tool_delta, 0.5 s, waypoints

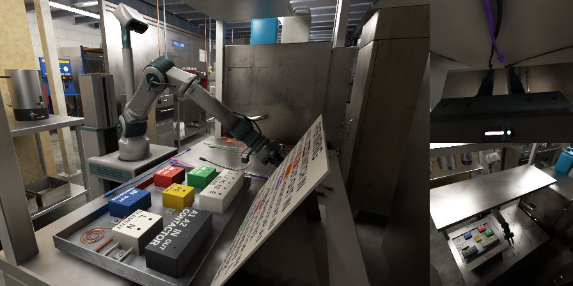R 261 310 735, 73 57 -38, 46 1 89, 28. Base. Camera 356, 0 28 96, 100 -1 0

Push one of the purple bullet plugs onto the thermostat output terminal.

R508501531490500494494 B500500500
